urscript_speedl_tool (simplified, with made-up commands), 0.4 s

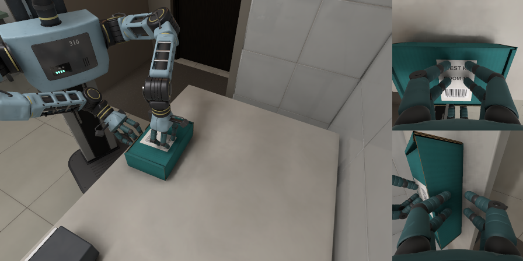R -209 648 571, 72 63 -29, -58 78 25, 23, tips 19 -19 131, 19 20 131, -19 19 131, -19 -20 131. L -87 594 521, 3 100 -1, -39 0 -92, 23, tips 18 20 131, 19 -20 131, -19 -20 131, -19 19 130. Base. Camera 684, 3 72 69, 100 -4 0

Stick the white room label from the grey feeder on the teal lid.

right: speedl(in_tool([0.000, 0.000, 0.005, 0.00, 0.00, 0.00]), a=5)
right: rq_move(202)
right: set_thumb([0.000, 0.000, 0.000])
right: set_index([0.000, 0.000, 0.000])
right: set_middle([0.000, 0.000, 0.000])
right: set_ring([0.000, 0.000, 0.000])
left: speedl(in_tool([0.001, -0.001, 0.001, 0.00, 0.00, 0.00]), a=5)
left: rq_move(245)
left: set_thumb([0.000, -0.016, -0.005])
left: set_index([0.000, 0.029, -0.011])
left: set_middle([0.000, 0.030, -0.011])
left: set_ring([0.000, -0.029, -0.008])
set_base([0.000, 0.000, 0.000])
